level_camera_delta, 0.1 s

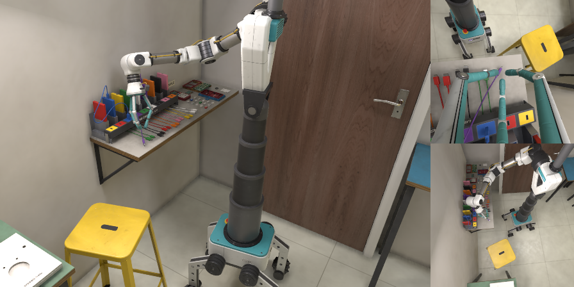R -307 829 1489, 17 91 -39, -92 1 -39, 18, tips 0 -16 200, 13 8 200, -13 7 199. Base. Camera 1737, 2 52 85, 100 -4 0

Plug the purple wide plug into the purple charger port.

R495533504501500501504t500499500i503501500m498501500 B500500500
